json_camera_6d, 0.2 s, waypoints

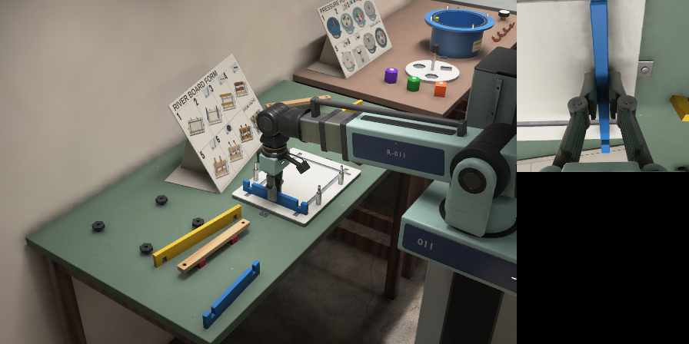R 44 60 1689, 2 84 53, -58 44 -68, 11. Base. Camera 994, -1 -84 -54
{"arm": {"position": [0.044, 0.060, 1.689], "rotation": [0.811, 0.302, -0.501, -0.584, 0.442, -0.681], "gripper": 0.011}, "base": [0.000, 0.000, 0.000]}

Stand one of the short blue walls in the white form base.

{"arm": {"position": [0.044, 0.061, 1.690], "rotation": [0.811, 0.300, -0.501, -0.584, 0.442, -0.681], "gripper": 0.024}, "base": [0.000, 0.000, 0.000]}
